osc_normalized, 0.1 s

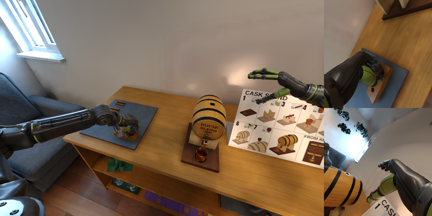R 644 -193 318, 24 78 -57, 18 55 82, 96, tips 15 -13 123, 21 106 124, 4 107 125, -13 106 121, -27 102 104. L 475 320 55, 8 13 -99, -86 51 0, 21, tips 15 -28 124, 21 -64 126, 4 -65 125, -12 -59 122, -28 -61 109. Base. Head 18 39. Camera 105 28 576, 74 25 -63, 31 -95 0

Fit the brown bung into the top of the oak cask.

[0.000, 0.000, 0.000, 0.000, 0.000, 0.000, -1.00, 0.000, 0.000, 0.000, 0.000, 0.000, 0.000, 0.000, 0.000, 0.000, 0.000, 0.000, 0.000, 0.000, 0.000, 0.000, -0.002, 0.000, 0.007, 0.000, 0.000, 0.000, 0.87, 0.000, 0.000, 0.000, 0.000, 0.000, 0.000, 0.000, 0.000, 0.000, 0.000, 0.000, 0.000, 0.000, 0.000, 0.000, 0.000, 0.000, 0.000, 0.000, 0.000]
